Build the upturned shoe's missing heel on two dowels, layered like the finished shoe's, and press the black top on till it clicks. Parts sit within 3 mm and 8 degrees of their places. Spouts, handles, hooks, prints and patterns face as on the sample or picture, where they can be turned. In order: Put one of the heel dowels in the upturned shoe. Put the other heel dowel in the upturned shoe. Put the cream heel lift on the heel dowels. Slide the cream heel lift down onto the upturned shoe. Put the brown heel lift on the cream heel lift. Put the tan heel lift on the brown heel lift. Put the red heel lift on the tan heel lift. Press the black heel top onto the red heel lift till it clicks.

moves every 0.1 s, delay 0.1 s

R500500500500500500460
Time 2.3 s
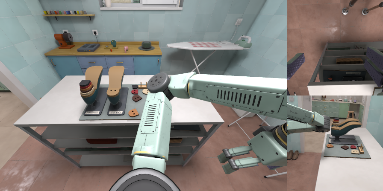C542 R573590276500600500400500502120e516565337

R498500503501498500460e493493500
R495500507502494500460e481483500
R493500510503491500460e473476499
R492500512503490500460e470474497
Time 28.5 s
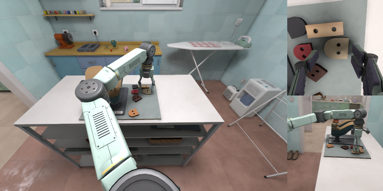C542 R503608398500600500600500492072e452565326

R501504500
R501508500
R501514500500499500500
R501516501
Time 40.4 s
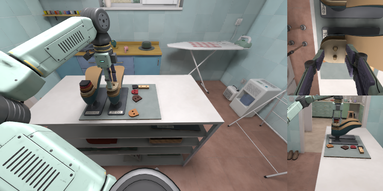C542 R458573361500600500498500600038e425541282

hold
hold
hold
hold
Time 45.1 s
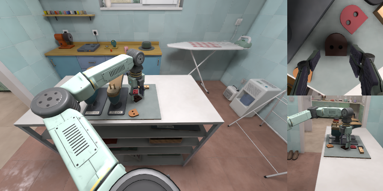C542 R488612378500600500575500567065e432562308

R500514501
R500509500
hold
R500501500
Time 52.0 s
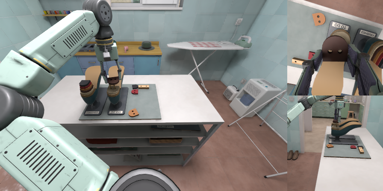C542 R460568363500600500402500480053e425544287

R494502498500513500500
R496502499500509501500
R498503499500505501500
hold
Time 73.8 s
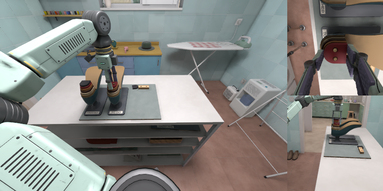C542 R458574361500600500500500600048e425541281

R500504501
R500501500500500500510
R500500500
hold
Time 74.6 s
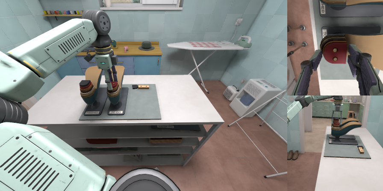C542 R458574361500600500500500600058e425540281

R502494501
R506488502500499500496
R521487507499498502500
R536492513499498503500
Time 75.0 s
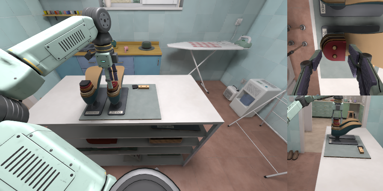C542 R460571361500600500498500600056e428537284

R542503522499497504500
R540513530500496504500e523505542
R535522536500496504500e522517547
R530528538500497504500e525517544
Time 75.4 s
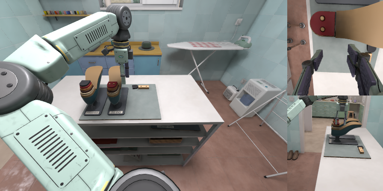C542 R477573372494600499494501600054e438538300

R526531540500497504500
R520532540501497504500
R513534541501497504500
R507535542501496504500
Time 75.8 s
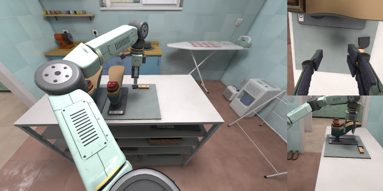C542 R488586389488599497489502599054e450544317

R499535542500496504500
R492534540501497504500
R487530534501498504500
R486524527501498503500
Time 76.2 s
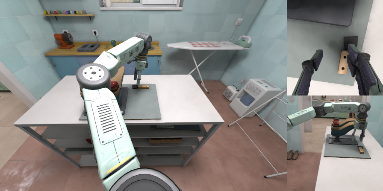C542 R487601406482598496484501599054e462553328

R489516518501499502500
R492510511501499502500
R495504505
R497501502501500500500
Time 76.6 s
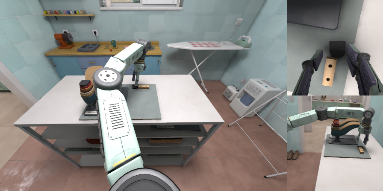C542 R483607413479598495481501598054e466557331

hold
hold
R501504501
R501508501
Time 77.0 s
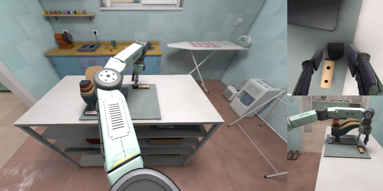C542 R483607413480598496482500598054e466557331

R501514501
R500516500
R500514500
R500509500
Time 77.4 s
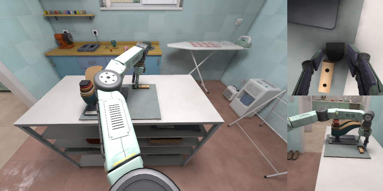C542 R483613413480598496482500598054e465559331

hold
hold
R500500500500500500479
hold
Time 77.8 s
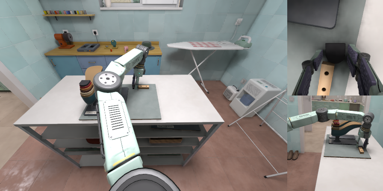C542 R483614413480598496482500598054e465560331

hold
hold
hold
hold
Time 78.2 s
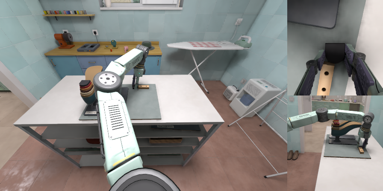C542 R483615413480598496482500598042e465560331

hold
hold
hold
hold
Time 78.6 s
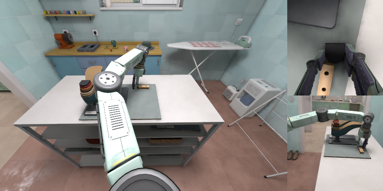C542 R483615413480598496482500598041e465560331

R500493500
R500483500500501500500
R501468497500503500500
R502458493500506499500
R502454487499511498500
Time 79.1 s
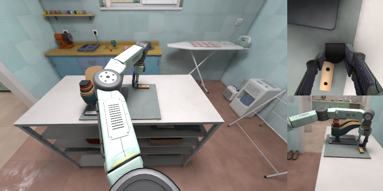C542 R483605413480598497485500599041e465554329

R502456482499516498500
R502466480499518498500
R503472479499518498500
R503476478498519498500
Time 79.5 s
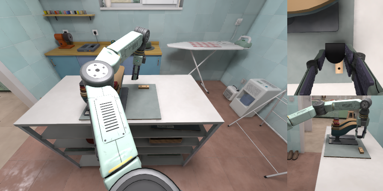C542 R484588405482598501508501600041e459545322

R503477478499519498500
R502479479499519498500
R502479478499520498500
R501480478499519498500
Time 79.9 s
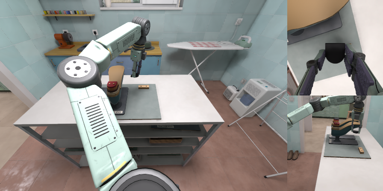C542 R485578396485599505536501593041e452540315

R499481479500519499500
R498483479500519499500
R496485478500519499500
R493487478500519499500
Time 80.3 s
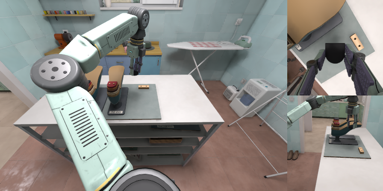C542 R485570386489599509562500579041e445537307

R490490478500519499500
R486495478500519500500
R482498478500519500500
R479500479501519500500
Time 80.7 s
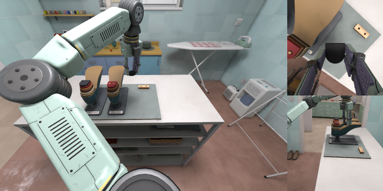C542 R480567377492599513582499558041e435539298

R478500480501519500500
R476500481501519501500
R475500482501519501500
R474500482502519501500
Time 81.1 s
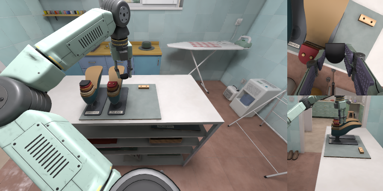C542 R470567368496599517595499532041e426544288

R475500484502518501500
R478501486501516501500
R483502489501513501500
R489503493501509501500e493505488
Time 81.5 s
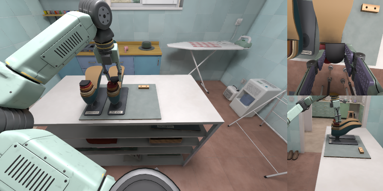C542 R460567361500598520600499507041e420550279

R493504496500505501500e497498490
Re499497494
R499501500
hold
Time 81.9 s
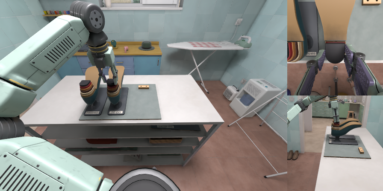C542 R458568360500598520600500501041e419549277

hold
R501502501
R501504501
R501506501
R501508500
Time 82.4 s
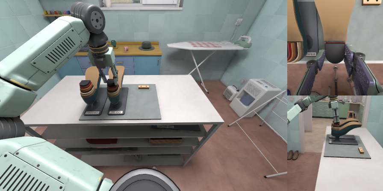C542 R458569360500598520600500501041e419550277

R500509500
R500510500
R500513500498500499500
R500515500
